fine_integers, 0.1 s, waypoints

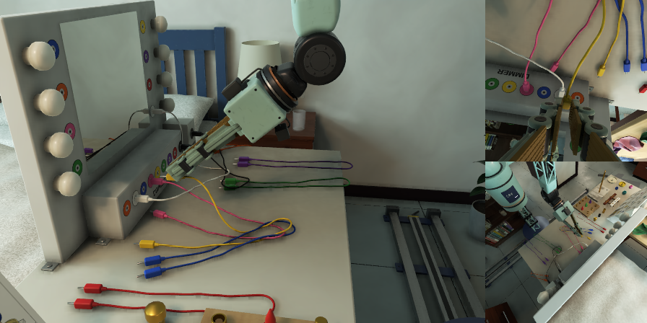R 841 171 145, 76 4 -64, -5 100 0, 12. Camera 585 869 479, 17 -90 -41, -98 -17 -2
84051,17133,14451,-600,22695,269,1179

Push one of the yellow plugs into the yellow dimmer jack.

83928,14086,14548,-1122,22657,540,12
